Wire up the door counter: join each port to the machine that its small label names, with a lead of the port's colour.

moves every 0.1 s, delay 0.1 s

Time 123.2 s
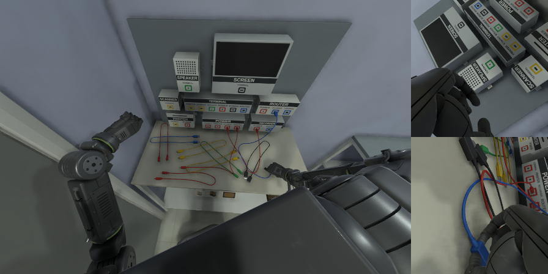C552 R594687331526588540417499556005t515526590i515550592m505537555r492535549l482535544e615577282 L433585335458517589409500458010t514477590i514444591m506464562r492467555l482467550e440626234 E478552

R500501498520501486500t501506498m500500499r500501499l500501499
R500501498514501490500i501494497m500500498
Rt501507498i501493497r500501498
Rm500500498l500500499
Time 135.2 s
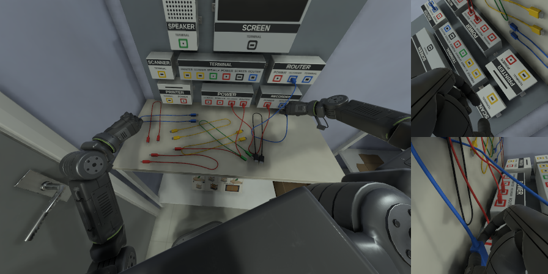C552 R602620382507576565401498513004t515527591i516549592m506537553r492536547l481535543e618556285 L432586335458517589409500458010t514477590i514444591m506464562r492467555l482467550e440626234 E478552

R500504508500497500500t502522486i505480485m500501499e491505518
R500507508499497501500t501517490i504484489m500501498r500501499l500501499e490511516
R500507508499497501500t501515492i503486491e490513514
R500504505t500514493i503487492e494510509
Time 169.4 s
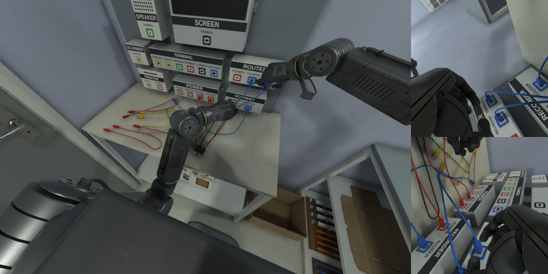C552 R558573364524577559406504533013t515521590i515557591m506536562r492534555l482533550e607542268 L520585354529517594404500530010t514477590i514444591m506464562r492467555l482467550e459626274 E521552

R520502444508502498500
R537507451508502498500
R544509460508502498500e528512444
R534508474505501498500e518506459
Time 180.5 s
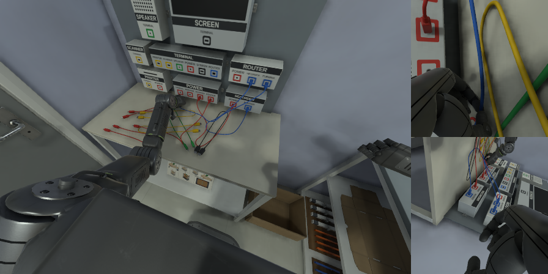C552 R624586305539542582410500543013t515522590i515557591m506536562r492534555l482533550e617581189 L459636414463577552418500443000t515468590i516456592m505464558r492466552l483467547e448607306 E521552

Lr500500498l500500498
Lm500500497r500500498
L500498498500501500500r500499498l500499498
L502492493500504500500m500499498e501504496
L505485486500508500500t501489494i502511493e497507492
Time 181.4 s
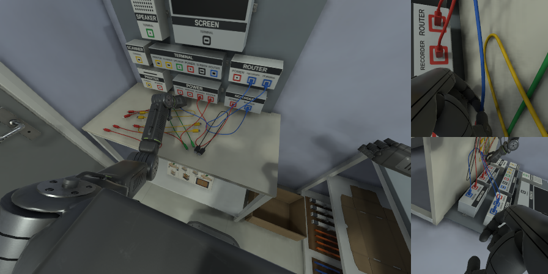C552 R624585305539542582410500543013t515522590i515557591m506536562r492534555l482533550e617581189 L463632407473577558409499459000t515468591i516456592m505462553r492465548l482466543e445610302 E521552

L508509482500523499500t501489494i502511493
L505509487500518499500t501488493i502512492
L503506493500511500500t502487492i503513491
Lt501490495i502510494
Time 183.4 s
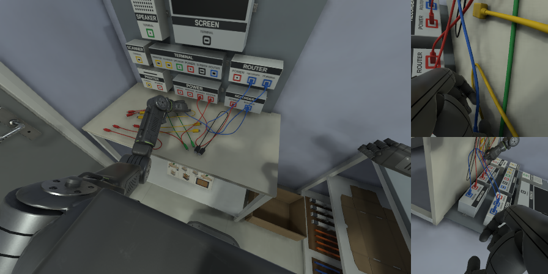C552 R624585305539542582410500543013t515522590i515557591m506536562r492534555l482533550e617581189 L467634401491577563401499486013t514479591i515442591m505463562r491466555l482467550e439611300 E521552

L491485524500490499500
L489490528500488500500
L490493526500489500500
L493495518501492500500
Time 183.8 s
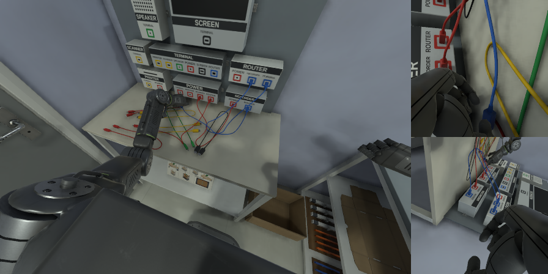C552 R624585305539542582410500543013t515522590i515557591m506536562r492534555l482533550e617581189 L464630409484577562403500475013t514479591i515442591m505463562r491467556l482467550e441607305 E521552

hold
hold
hold
hold
hold
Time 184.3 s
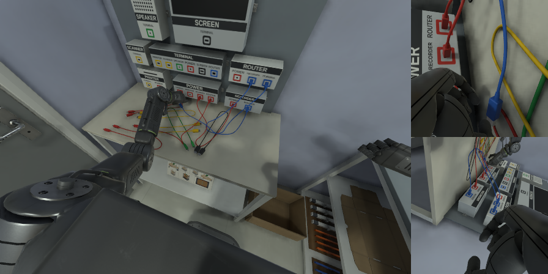C552 R624585305539542582410500543013t515522590i515557591m506536562r492534555l482533550e617581189 L462629413481577561405500470013t514479591i515442591m505463562r491467556l482467550e442604308 E521552

L500502500501497496500
L501503500503494491500
L502505500505491487500
L502505500507490485500
L502507499506491487500
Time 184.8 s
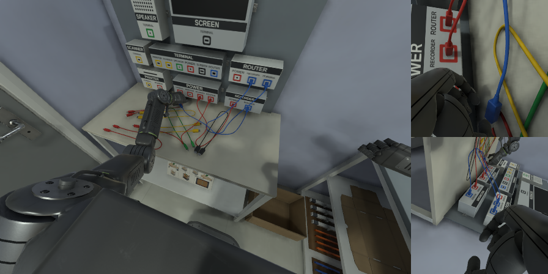C552 R624585305539542582410500543013t515522590i515557591m506536562r492534555l482533550e617581189 L463630413484576562407509465013t514479591i515442591m505463562r491467556l482467550e443607306 E521552

L501508499505493490500
L500510499503495494500
L499512499
L499509499
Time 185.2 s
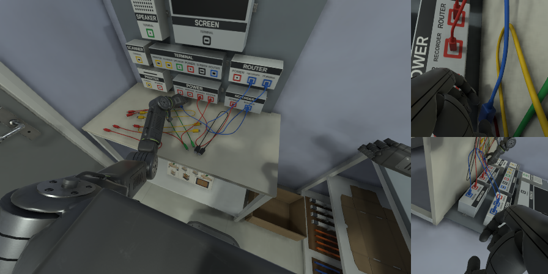C552 R624585305539542582410500543013t515522590i515557591m506536562r492534555l482533550e617581189 L464633413488574566413523457013t514479591i515442591m505463562r491467556l482467550e445610302 E521552

hold
hold
hold
Lt500495500i500505500
hold
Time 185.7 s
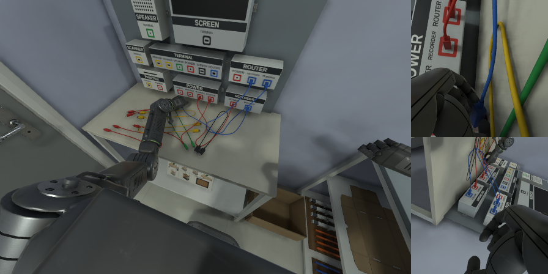C552 R624585305539542582410500543013t515522590i515557591m506536562r492534555l482533550e617581189 L464635413488574566413524456013t514479591i515442591m505463562r491467556l482467550e445611302 E521552

Li500505500
Li501505500
Li501505500
Lt500503500i500501500
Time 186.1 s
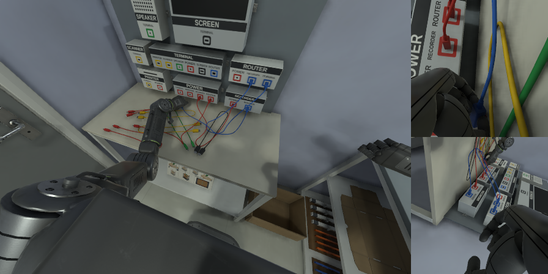C552 R624585305539542582410500543013t515522590i515557591m506536562r492534555l482533550e617581189 L464635413488574566413524456006t514474591i515448592m505463562r491467556l482467550e445611302 E521552

Lt501492496i501509495m500500499r500500498l500500499
Lt503481489i504517488m500500497l500500498
Lt504475483i505521482r500500497l501500498
Lt504476484m500500497l501499498
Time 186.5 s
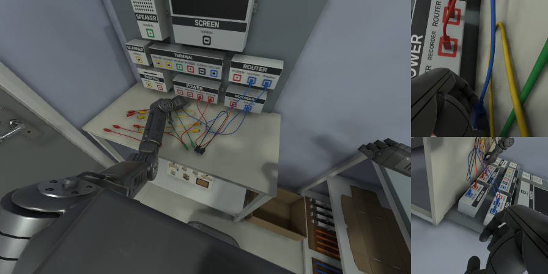C552 R624585305539542582410500543013t515522590i515557591m506536562r492534555l482533550e617581189 L464635413488574566413524456004t514474590i515450591m506463561r491467555l482467549e445611302 E521552

Lt504474483i506524482m500500497r500500498l501499498
Lr500500498
Lt503475482i505524481m500500497r500500498l500500498
hold
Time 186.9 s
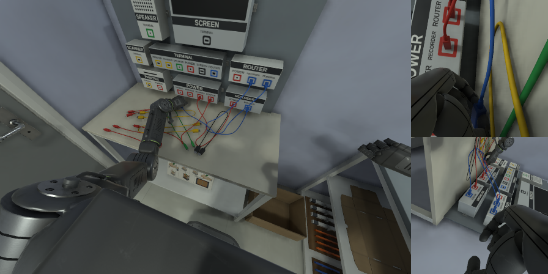C552 R624585305539542582410500543013t515522590i515557591m506536562r492534555l482533550e617581189 L464635413488574566413524456004t515473591i515450592m506463557r492467552l482466546e445611302 E521552

Li506524479m500500498r500500498l500500498
Lm500500498r500500498
L499492499e504498502
L499479499e503497503
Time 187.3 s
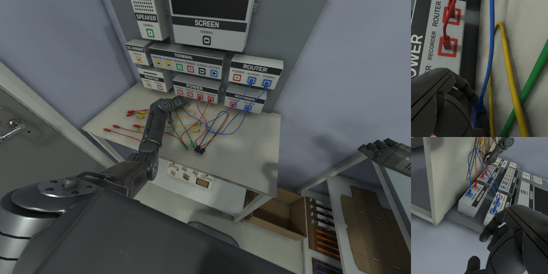C552 R624585305539542582410500543013t515522590i515557591m506536562r492534555l482533550e617581189 L464635413488574566413524456003t515472591i515449592m506463554r492467550l482466544e445611302 E521552

L499466498500501500500m500499499r500499499l500499499e501497504
L500459494499502501500
L500460483499505502500
L501464467499509503500
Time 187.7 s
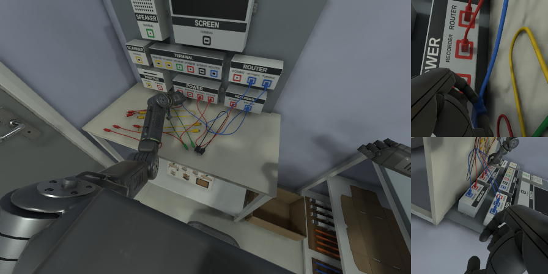C552 R624586305539542582410500543013t515522590i515557591m506536562r492534555l482533550e617581189 L464626412488574566413524457004t515472591i515449592m506462553r492466548l482465543e446610303 E521552

L504469454499513504500r500499499
L509470447499516505500
L517467450499518506500e471501489
L528463458499519506500e464488502
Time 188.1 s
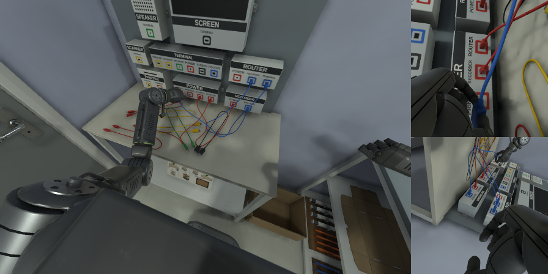C552 R624585305539542582410500543013t515522590i515557591m506536562r492534555l482533550e617581189 L466614399493574566407519469004t515472591i515449592m506462553r492465548l482465543e440613297 E521552

L537460468499519506500e462475515
L543459476499519506500e468466526
L545458480499519506500e475459532
L546457482499518505500e483455535
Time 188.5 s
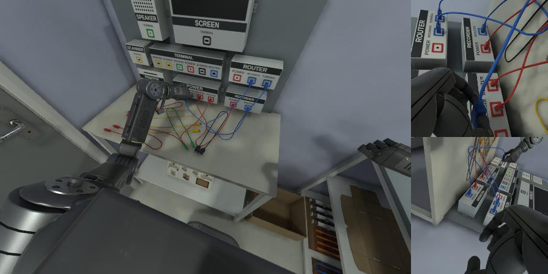C552 R624586305539542582410500543013t515522590i515557591m506536562r492534555l482533550e617581189 L478600387501574567401511490004t515472591i515449592m506462553r492465548l482465543e428607300 E521552

L546459489499519505500e494451538
L547464501500521506500e507448541
L544475519500522507500e519447540
L536488538501521506500e530450537
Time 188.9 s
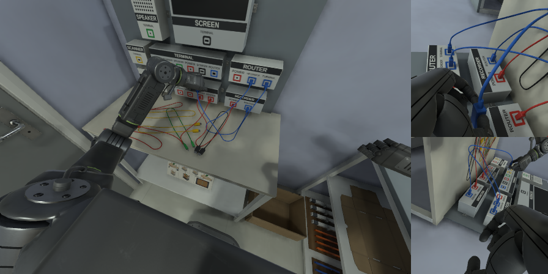C552 R624585305539542582410500543013t515522590i515557591m506536562r492534555l482533550e617581189 L495586383510575565401503512004t515472591i515449592m506462553r492465548l482465543e425591313 E521552

L526498547502518505500e537460529
L517503544502514503500
L511502531502510502500
L506501516
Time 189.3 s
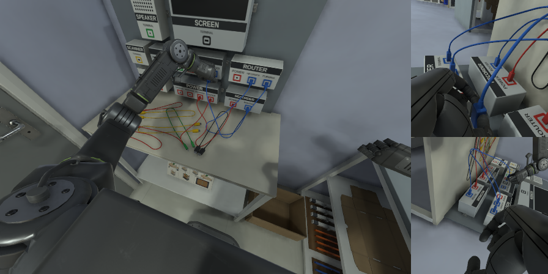C552 R624586305539542582410500543013t515522590i515557591m506536562r492534555l482533550e617581189 L506584396519576562406495534004t515472591i515449592m506462553r492465548l482465543e436576324 E521552

hold
hold
hold
hold
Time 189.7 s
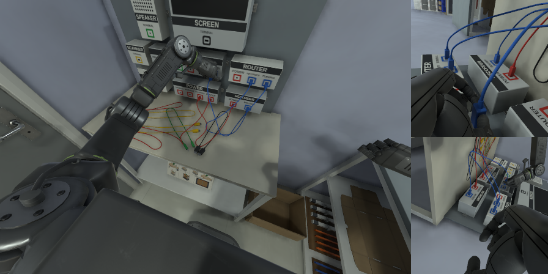C552 R624586305539542582410500543013t515522590i515557591m506536562r492534555l482533550e617581189 L508585401521575562408494539004t515472591i515449592m506462553r492465548l482465543e441574326 E521552

hold
L500499501
L502498503499500500500
L502498504
L502499504
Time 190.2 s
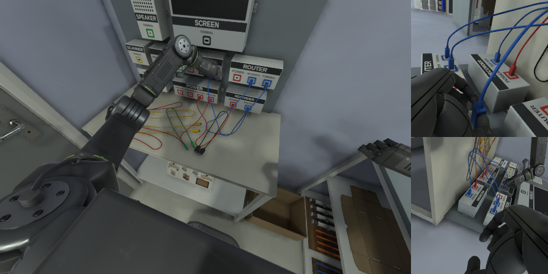C552 R624586305539542582410500543013t515522590i515557591m506536562r492534555l482533550e617581189 L508585402521576562408494538004t515472591i515449592m506462553r492465548l482465543e442573326 E521552

L501499503
L499499503
L497499502
L496499502
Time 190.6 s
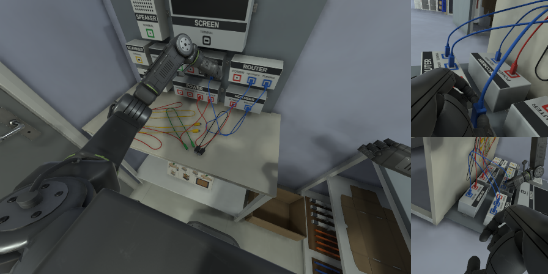C552 R624586305539542582410500543013t515522590i515557591m506536562r492534555l482533550e617581189 L509585403521576561408494539004t515472591i515449592m506462553r492465548l482465543e444572327 E521552

L496500502
L495499501
L494499501
L494499502
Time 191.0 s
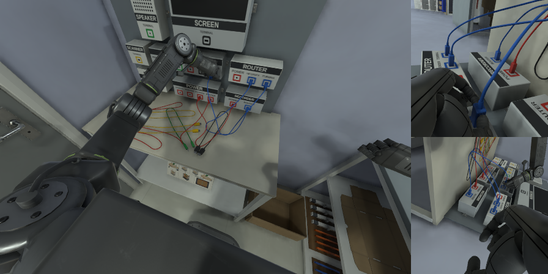C552 R624586305539542582410500543013t515522590i515557591m506536562r492534555l482533550e617581189 L508585404521576561408494539004t514472591i515449592m506462553r492465548l482465543e444572327 E521552

hold
L497499502
L500500502
L503500502500500499500t505477484i506526478r500499499
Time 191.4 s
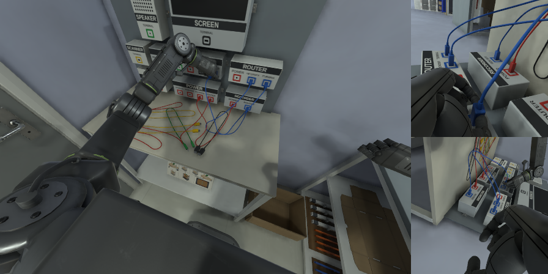C552 R624586305539542582410500543013t515522590i515557591m506536562r492534555l482533550e617581189 L507585404521576561408494539003t513472590i516449592m506462553r492465548l482465543e444571327 E521552

L503500503
L502499503
L501499502500500499500
L500500502
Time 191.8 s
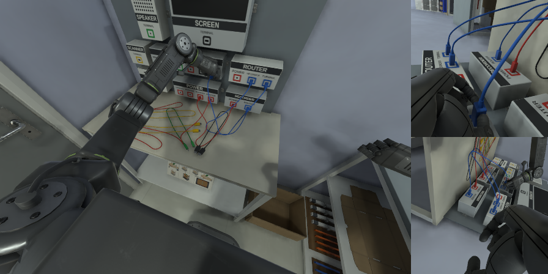C552 R624586305539542582410500543013t515522590i515557591m506536562r492534555l482533550e617581190 L508584405522576561408495539004t515472590i515449592m506462553r492464547l482465543e445571328 E521552

hold
hold
hold
L500500502
L501500504
